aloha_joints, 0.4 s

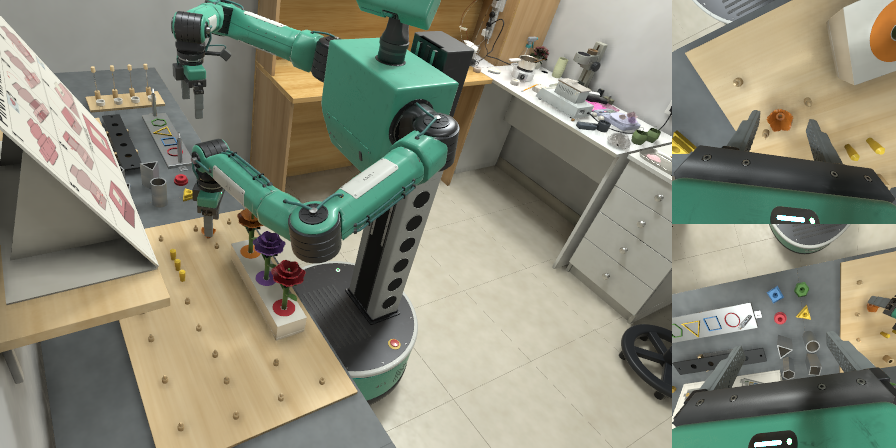R joints 95 57 -80 118 -81 102 -117, 496 -265 267, 0 0 -100, 2 100 0, 110. L joints 78 20 -91 99 78 -87 47, 535 7 61, 0 0 -100, 53 85 0, 63. Torso joints 613. Base. Camera 881 1002 922, -47 -63 -62, -86 50 15
[1.363, 0.346, -1.582, 1.727, 1.362, -1.521, 0.829, 0.57, 1.665, 0.994, -1.390, 2.053, -1.405, 1.772, -2.044, 1.00, 0.613, 0.000, 0.000, 0.000]

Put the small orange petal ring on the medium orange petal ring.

[1.342, 0.318, -1.595, 1.680, 1.341, -1.501, 0.787, 0.40, 1.665, 0.994, -1.390, 2.053, -1.405, 1.772, -2.043, 1.00, 0.613, 0.000, 0.000, 0.000]
